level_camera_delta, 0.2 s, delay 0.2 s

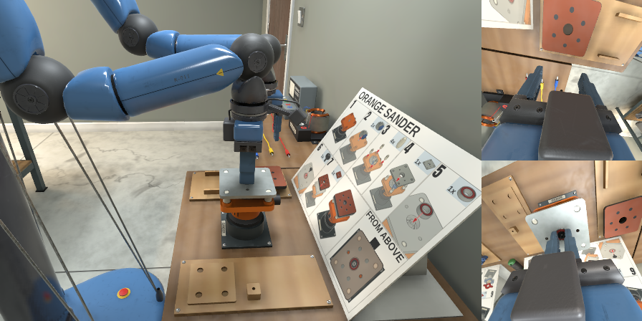R 18 309 515, 0 100 0, 4 0 100, 15. L 62 334 766, 0 100 0, -100 0 -7, 72. Base. Camera 443, 1 47 88, 100 -2 0

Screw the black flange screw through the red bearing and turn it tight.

R499506500500500500485 L500500500 B500500500
